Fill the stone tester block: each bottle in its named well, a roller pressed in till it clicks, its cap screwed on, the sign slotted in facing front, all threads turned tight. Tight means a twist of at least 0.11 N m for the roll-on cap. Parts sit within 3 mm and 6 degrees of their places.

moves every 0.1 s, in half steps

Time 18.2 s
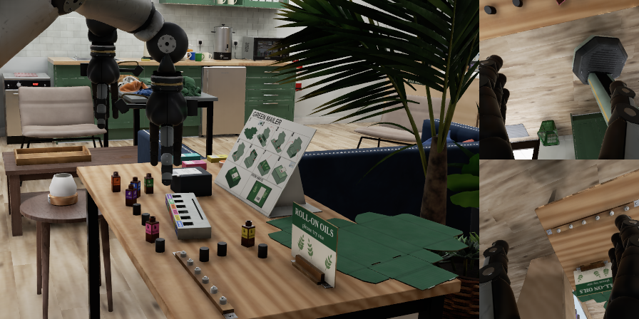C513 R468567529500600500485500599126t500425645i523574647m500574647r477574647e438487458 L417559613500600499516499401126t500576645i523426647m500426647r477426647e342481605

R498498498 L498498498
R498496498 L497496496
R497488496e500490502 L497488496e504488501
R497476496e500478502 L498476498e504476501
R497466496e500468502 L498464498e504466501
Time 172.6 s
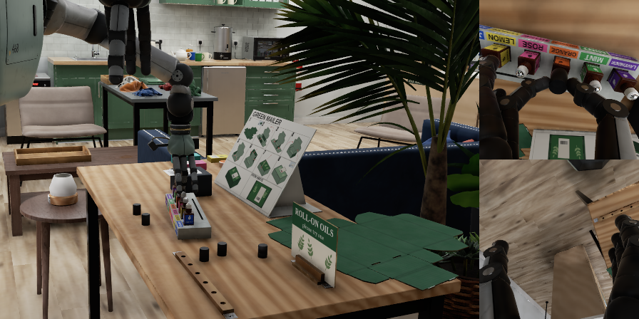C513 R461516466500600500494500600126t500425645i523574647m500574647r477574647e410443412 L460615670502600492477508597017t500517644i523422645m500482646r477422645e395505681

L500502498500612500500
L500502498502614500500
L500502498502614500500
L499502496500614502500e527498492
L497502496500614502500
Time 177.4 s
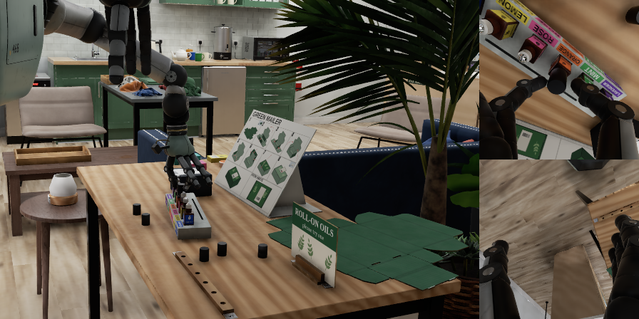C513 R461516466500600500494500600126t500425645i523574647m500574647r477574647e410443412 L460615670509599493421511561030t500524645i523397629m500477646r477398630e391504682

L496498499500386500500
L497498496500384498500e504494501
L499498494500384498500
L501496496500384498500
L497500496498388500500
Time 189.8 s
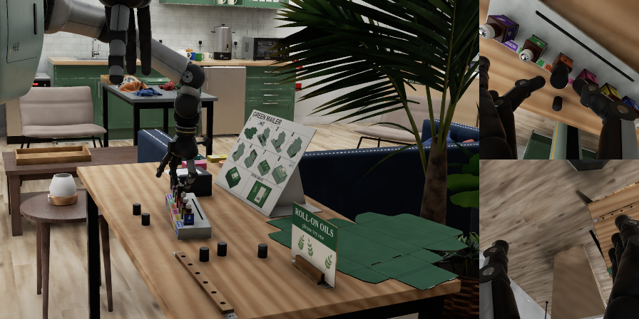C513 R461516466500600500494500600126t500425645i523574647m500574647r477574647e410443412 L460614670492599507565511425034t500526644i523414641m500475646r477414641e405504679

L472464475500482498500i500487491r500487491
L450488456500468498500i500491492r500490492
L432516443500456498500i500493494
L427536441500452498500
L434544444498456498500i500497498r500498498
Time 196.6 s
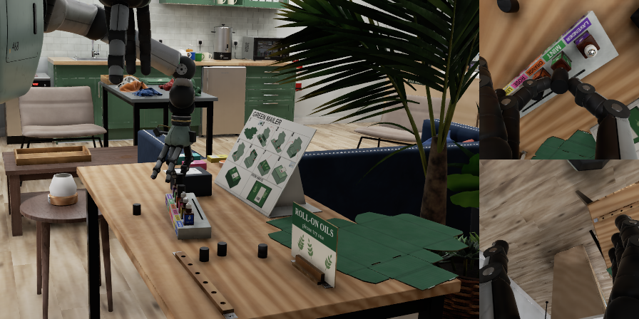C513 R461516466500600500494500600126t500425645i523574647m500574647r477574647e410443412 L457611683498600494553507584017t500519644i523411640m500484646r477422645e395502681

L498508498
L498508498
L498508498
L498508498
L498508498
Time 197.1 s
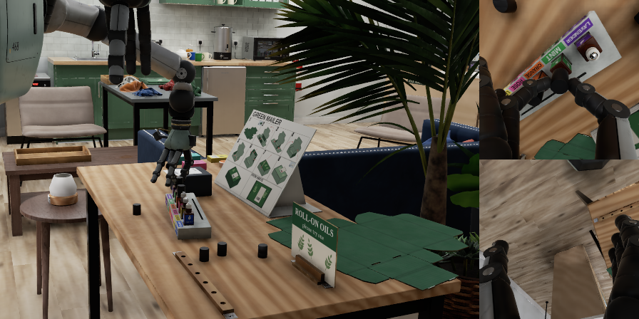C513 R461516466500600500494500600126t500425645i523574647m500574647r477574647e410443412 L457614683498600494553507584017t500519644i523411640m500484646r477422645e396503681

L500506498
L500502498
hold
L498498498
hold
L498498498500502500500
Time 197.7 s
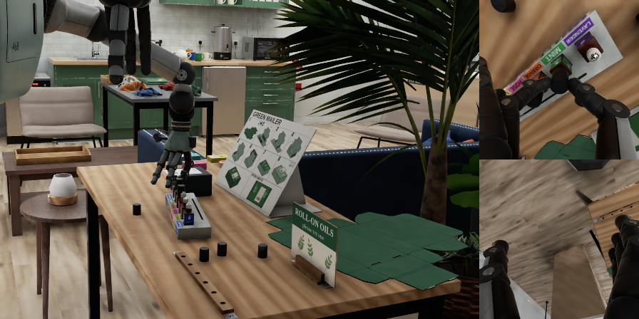C513 R461516466500600500494500600126t500425645i523574647m500574647r477574647e410443412 L457614683498600494553507584017t500519644i523411640m500484646r477422645e396503681

L498498498498514502500
L500498498499534504500
L500500498500568502500
L500500498500598500500
L499498496500610500500
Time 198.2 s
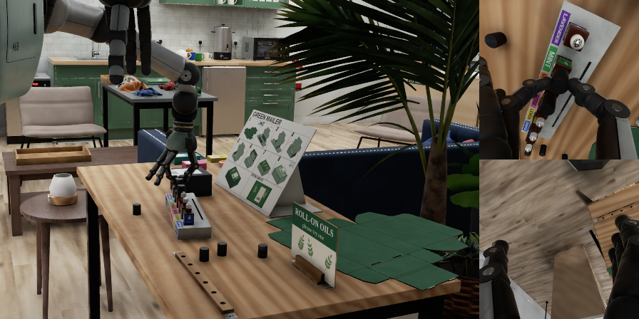C513 R461516466500600500494500600126t500425645i523574647m500574647r477574647e410443412 L458614683494600495587508549017t500519644i523411640m500484646r477422645e399504680

L497500496500612502500e516494496
L497500496502614502500
L497500496502614500500
L497500496500612500500
L495500497500610502500
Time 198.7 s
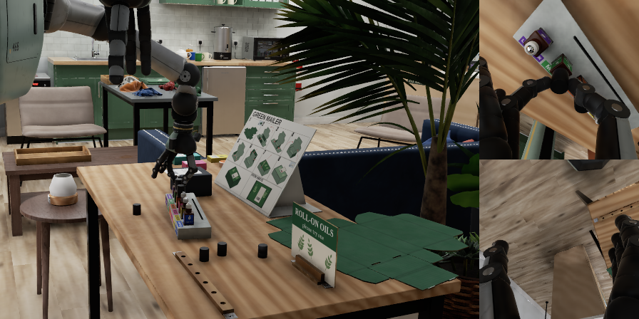C513 R461516466500600500494500600126t500425645i523574647m500574647r477574647e410443412 L458615683494600505579508439017t500519644i523411640m500484646r477422645e400502680

L495500497500612502500
L496500499500606500500
L496498499500574500500
L496498499500538500500
L498500498500514500500
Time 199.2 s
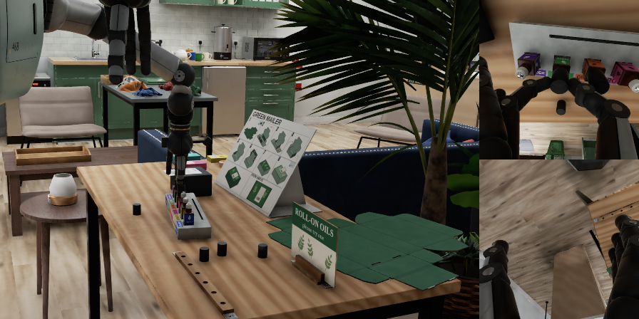C513 R461516466500600500494500600126t500425645i523574647m500574647r477574647e410443412 L457615682498600508522508403017t500519644i523411640m500484646r477422645e397502681

hold
L498498498500500500500
hold
Lt500487495m500518493
Lt500496499m500506498
Lt500501500m500500501
L498500498500502500500m500500499
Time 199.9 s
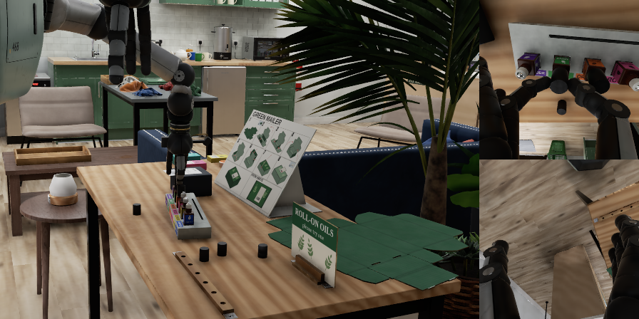C513 R461516466500600500494500600126t500425645i523574647m500574647r477574647e410443412 L457614682498600508522508403019t500519644i523411640m500482646r477422645e397502681

Lt500501500m500500499
Lt500501500m500500499
L500498500500498500500t500503500m500498500
L500496500502484500500t500504500m500497500
L500496498506464499500e516494498
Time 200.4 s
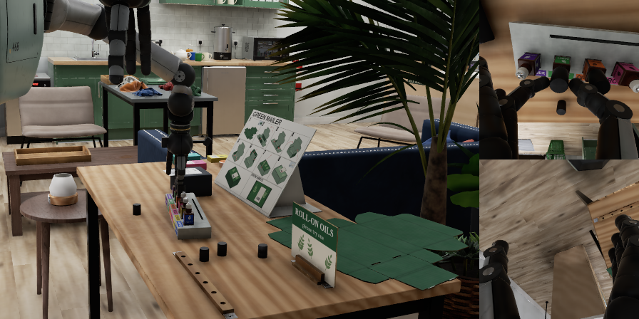C513 R461516466500600500494500600126t500425645i523574647m500574647r477574647e410443412 L457615683497600508526509404025t500522645i523411640m500480646r477422645e398502681

L500496498504430499500t500501500i500497498r500496498
L502496500502400500500i500493495m500499500r500486492
L498500500500388500500t500501500i500491493m500499500r500484491
L498500500500386500500i500492493r500485490
L500498500500386500500i500493494r500489491
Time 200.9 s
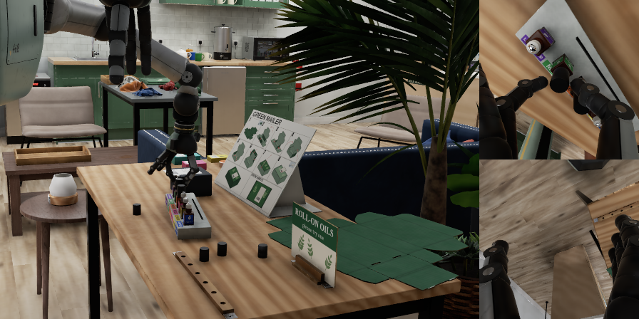C513 R461516466500600500494500600126t500425645i523574647m500574647r477574647e410443412 L458615683490599504591511461029t500524645i523405636m500478646r477406636e402503679

L498496500500386500500i500492494r500492493
L496496503500384500500i500494495
L496498503500384498500
L498498500500386498500i500497498m500499500r500498499
L498498500500386500500
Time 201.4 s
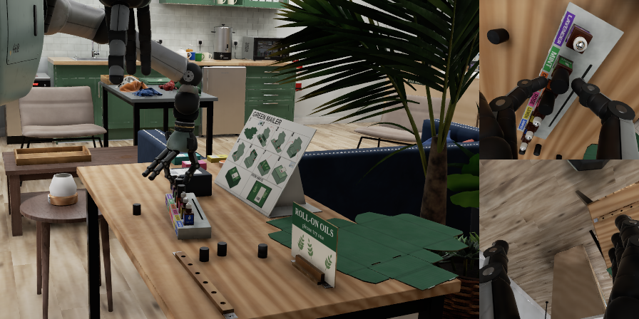C513 R461516466500600500494500600126t500425645i523574647m500574647r477574647e410443412 L457614683492599493577511563029t500525645i523398630m500478646r477398629e400505680

L498498500500384500500e480494503
L496498501500386498500i500499499
L496496499500384498500
L494498499500386500500
L495498497500384500500
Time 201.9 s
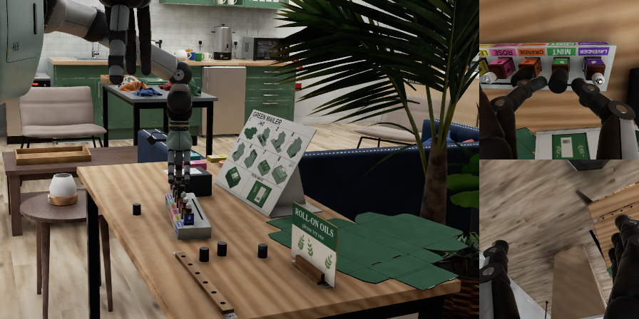C513 R461516466500600500494500600126t500425645i523574647m500574647r477574647e410443412 L457614683501599490489511599030t500525645i523399630m500477646r477397629e393503681

L495496497500386498500
L497496496500386498500
L498498498500384498500
L497498496500384498500
L497496496500384498500
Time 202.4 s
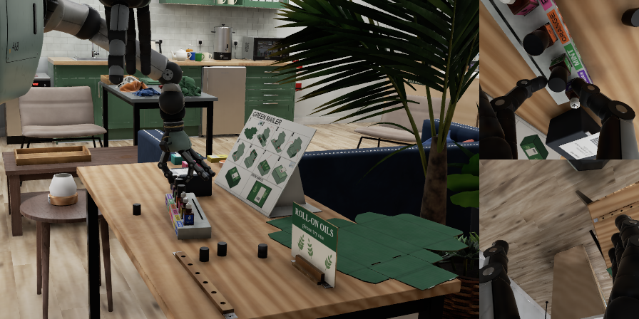C513 R461516466500600500494500600126t500425645i523574647m500574647r477574647e410443412 L457614683510599498404511524030t500525645i523399630m500477646r477397629e387502682

L499498496500386500500
L499498496500384500500
L499498496500386498500
L499498496500390498500e518506498
L497498496500406500500
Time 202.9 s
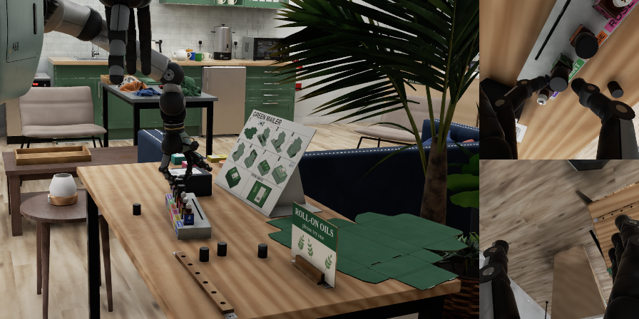C513 R461516466500600500494500600126t500425645i523574647m500574647r477574647e410443412 L457614683508599507426510433030t500525645i523399630m500477646r477397629e389503682

L500498498500430500500
L498500498500462500500
hold
hold
L500496498t500499500
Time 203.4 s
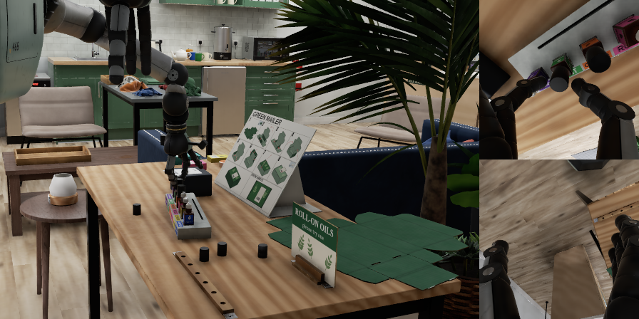C513 R461516466500600500494500600126t500425645i523574647m500574647r477574647e410443412 L457615683504599509461510409030t500525645i523399630m500477646r477397629e391504682

L502496498t500496500m500504500
hold
L500498498500504500500t500496500
L498498498500516498500t500496500m500504500
L498498498502532498500t500496500
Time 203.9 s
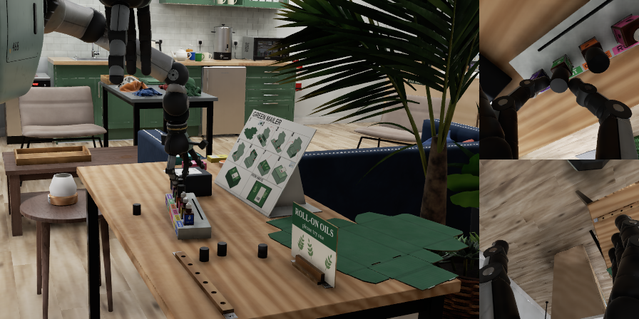C513 R461516466500600500494500600126t500425645i523574647m500574647r477574647e410443412 L458614682505599509456510411022t500521645i523399630m500481646r477397629e391504682

L496498499502566500500t500501500m500500501
L496498501500596500500t500494498i500501500m500509497r500501501
L496498501500610500500t500488495i500503503m500519492r500504504
L496498501500614500500t500484494i500506505m500524489r500507506
L498498500500612502500i500506505m500522490r500507506
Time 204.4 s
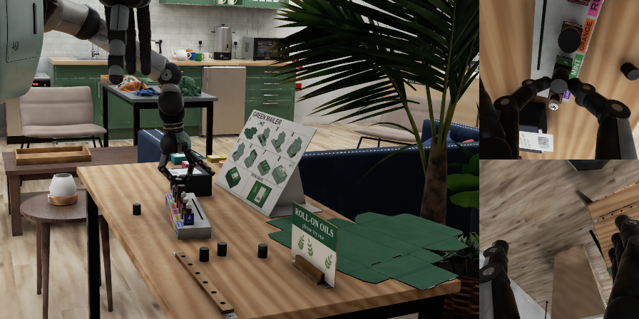C513 R461516466500600500494500600126t500425645i523574647m500574647r477574647e410443412 L457615682511599503407511466018t500519644i523402633m500483646r477400631e387502682

L498498500500614500500t500484494i500507505m500523490r500507505
L500498500500614500500r500507505
L500498502500614500500i500504503r500506504e520500499
L500498500500612500500i500505503r500507504
L500496500502612500500
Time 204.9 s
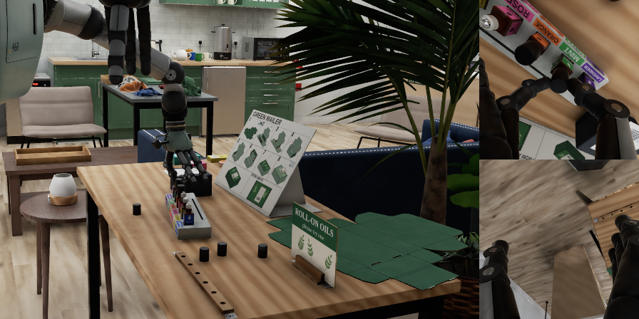C513 R461516466500600500494500600126t500425645i523574647m500574647r477574647e410443412 L458614683507599491433511573017t500518644i523410640m500483646r477411640e390502682

L500500498502614502500i500502501r500506503
L500500500500612502500i500503501r500506503
L500498498500614500500i500503502r500506503
L502498498500612500500i500504502r500506503
L502498498500612500500i500504502
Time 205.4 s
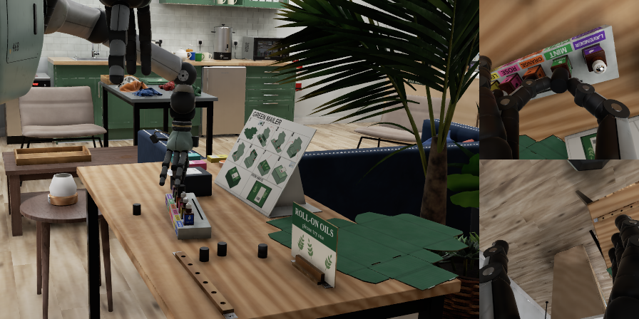C513 R461516466500600500494500600126t500425645i523574647m500574647r477574647e410443412 L458615683497599489523511597017t500518644i523415642m500483646r477419644e398505680

L499498496500612500500i500502501e535498493
L499498496502612500500i500502501
L499498496502614500500
L497498496502612502500
L497498494500612502500
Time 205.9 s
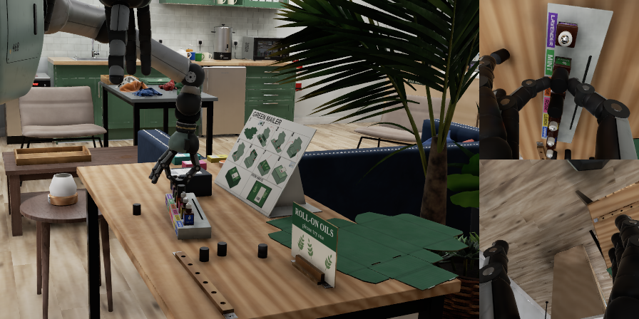C513 R461516466500600500494500600126t500425645i523574647m500574647r477574647e410443412 L458615683489599497596511526017t500518644i523419644m500483646r477422645e403504679

L499498494500614500500
L497498496500614500500
L497498496500612500500
L497498496500612500500e488490504
L495498497500612500500
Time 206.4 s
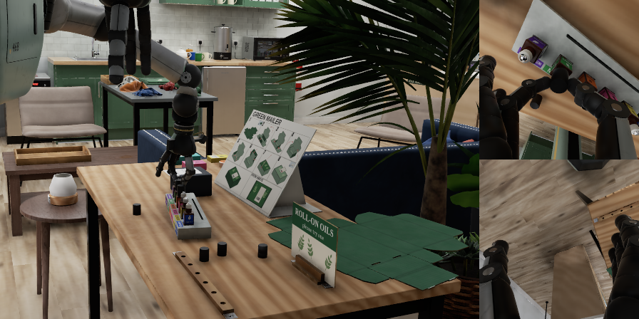C513 R461516466500600500494500600126t500425645i523574647m500574647r477574647e410443412 L458615682493599509561511421017t500518644i523419644m500483646r477422645e401502680

L496498499500606500500
L496498499500566500500
L498498498500526500500
hold
hold
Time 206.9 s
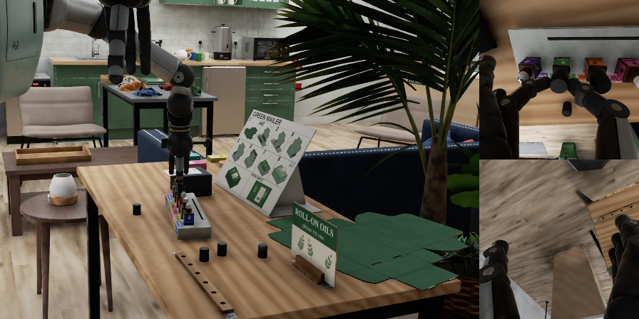C513 R461516466500600500494500600126t500425645i523574647m500574647r477574647e410443412 L458615682499599511513511401017t500518644i523419644m500483646r477422645e398501681

Lt500488495i500501500m500518493
Lt500496499m500506498
L498498498500502500500t500501500i500499500m500499500
Li500499500
Lt500501500
L498498498500498500500t500501500m500500499
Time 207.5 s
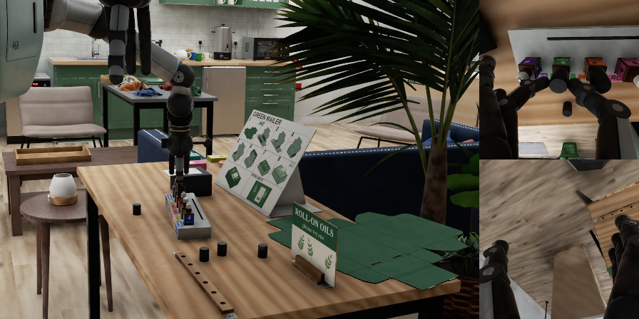C513 R461516466500600500494500600126t500425645i523574647m500574647r477574647e410443412 L458615682499599511512511401022t500520644i523419644m500481646r477422645e398501681

L498498498500484500500t500503500m500498500
L498498498500462500500t500504500
L498498498500430500500t500503500m500498500
L500498500502400500500t500501500m500499500
L500498500502386498500i500496498r500496498e527504494
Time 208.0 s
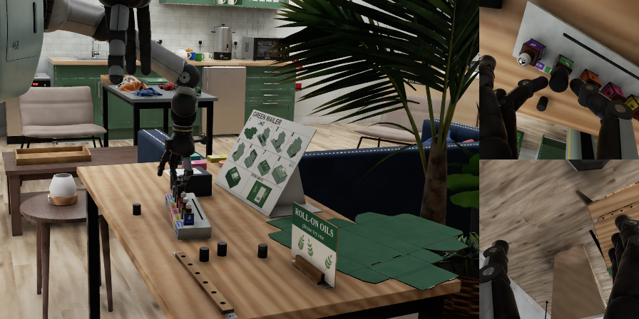C513 R461516466500600500494500600126t500425645i523574647m500574647r477574647e410443412 L457615682492599508568511427027t500523644i523419644m500479646r477422645e401503680

L500498500500386498500t500501500i500489493m500499500r500486492
L500496502500386500500i500484490r500484491
L496498501500384500500i500485490r500484490
L498500500500386500500i500490492r500488491
L496498503500386500500i500494495r500492493
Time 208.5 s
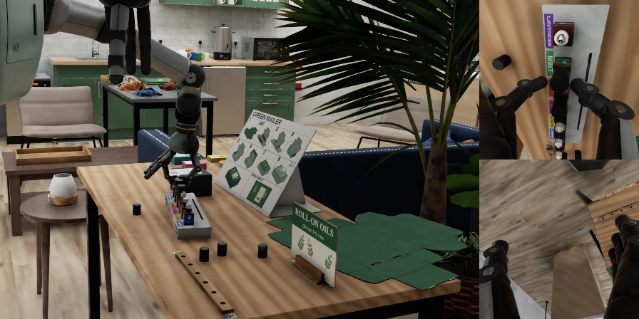C513 R461516466500600500494500600126t500425645i523574647m500574647r477574647e410443412 L458615683489599497596511527029t500524645i523402633m500478646r477402633e403504679

L496498501500386500500i500496496
L496498501500384498500i500497497r500497497
L496498501500386498500t500501500
L496496501500386500500i500496496
L496496499500386500500i500496496e475490505
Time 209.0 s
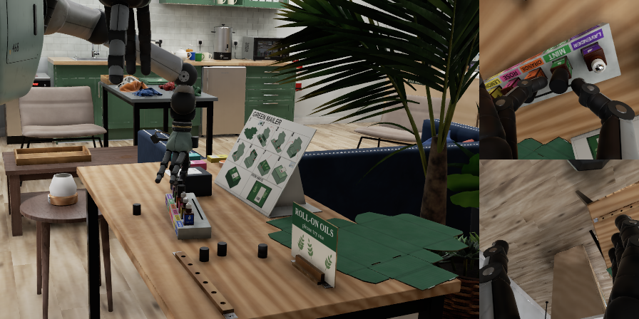C513 R461516466500600500494500600126t500425645i523574647m500574647r477574647e410443412 L457615683497599489519511598029t500525645i523401632m500478646r477398629e397505680

L498498498500384498500
L498498498500384498500
L496498499500386500500
L496496499500386500500
L495496497500384498500i500496496
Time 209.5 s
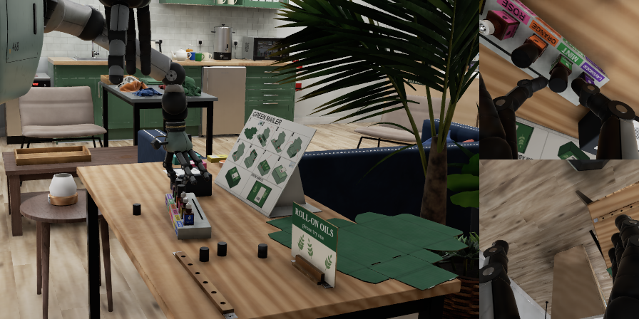C513 R461516466500600500494500600126t500425645i523574647m500574647r477574647e410443412 L457615683508599493422511561029t500525645i523402633m500478646r477398629e390503682

L497498496500386498500
L497498496500384498500
L497498494500384498500
L499496496500386500500i500496496
L499498496500384500500
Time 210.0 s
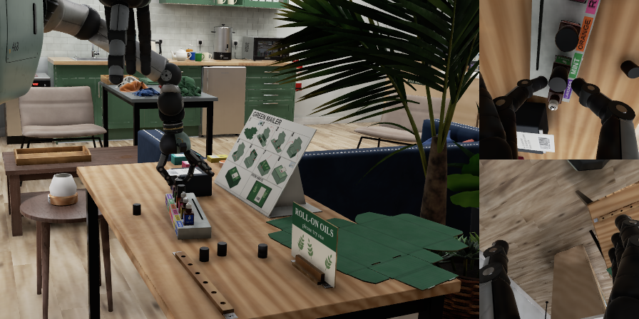C513 R461516466500600500494500600126t500425645i523574647m500574647r477574647e410443412 L457615683510599504410511458029t500525645i523402633m500478646r477398629e387502682

L501498496500388498500
L499498496500406498500e518506498
L497498496500428500500i500496496
L500498498500458500500
hold
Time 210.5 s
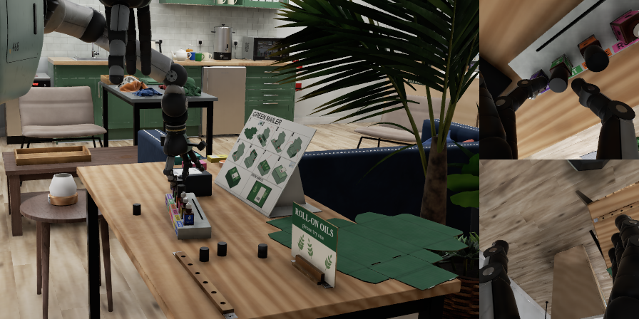C513 R461516466500600500494500600126t500425645i523574647m500574647r477574647e410443412 L457615682505599509455511411029t500525645i523402633m500478646r477398629e391504682

Li500493494
hold
Lt500499500i500496496
Lt500496500i500499499m500504500
hold
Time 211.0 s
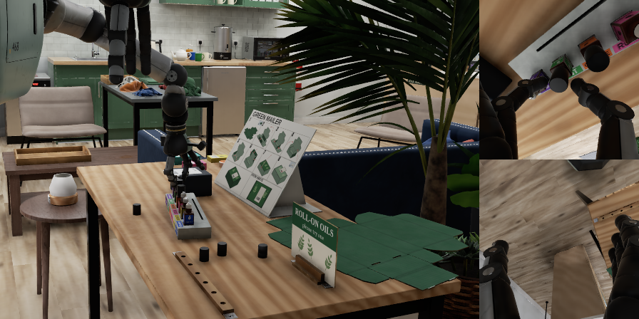C513 R461516466500600500494500600126t500425645i523574647m500574647r477574647e410443412 L457615682505599509455511411026t500523645i523399631m500479646r477398629e391504682

Lt500496500
L498498500500504500500t500496500m500504500
L498498500502516500500t500496500
L496498499502534500500t500499500m500501500
L496498499500566500500t500492497i500500499m500513495r500501502
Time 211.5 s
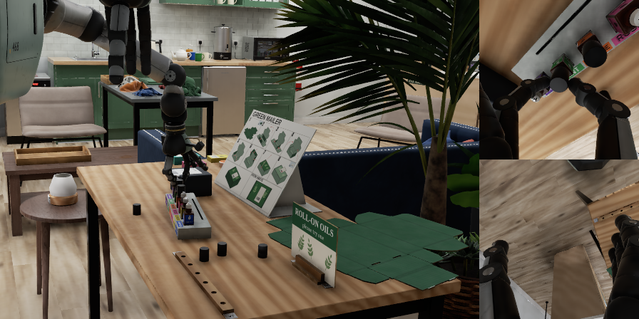C513 R461516466500600500494500600126t500425645i523574647m500574647r477574647e410443412 L457615683507599509438511422021t500520645i523399631m500481647r477398629e390504682

L496498501500596500500t500484493i500503502m500525488r500503503
L498498500500610500500t500478490i500506505m500532483r500506505
L498498500500612500500i500506504r500506505
L500496500500612500500i500504503r500506505
L500496500500614500500i500503502r500506505
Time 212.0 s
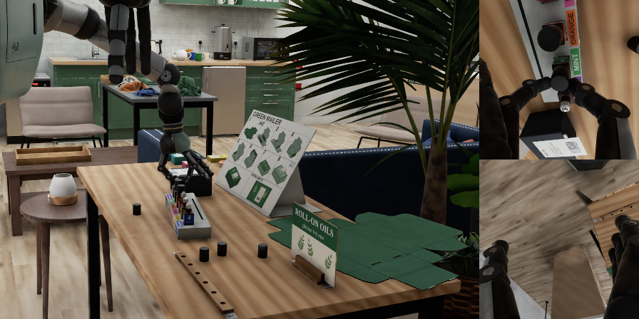C513 R461516466500600500494500600126t500425645i523574647m500574647r477574647e410443412 L457615683511599498402511514016t500518644i523410639m500484645r477405635e387502682

L498498500500614502500i500501501r500507505
L498500500502612502500r500507504e518504498
L500498500500612500500r500506504
L500498500500614500500r500507504
L500498498500612500500r500507504
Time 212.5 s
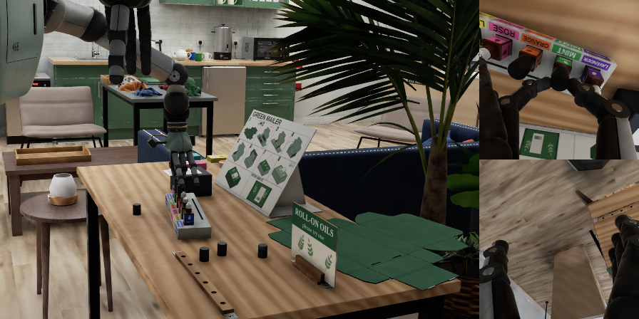C513 R461516466500600500494500600126t500425645i523574647m500574647r477574647e410443412 L457615683504599489466512593016t500518644i523411640m500484645r477415642e391503682

L500498498500612500500r500504502e535502493
L500498498502612500500r500503501
L500498498502612502500
L499500496500612502500t500479491r500503501
L501500496500612500500i500501500r500503501
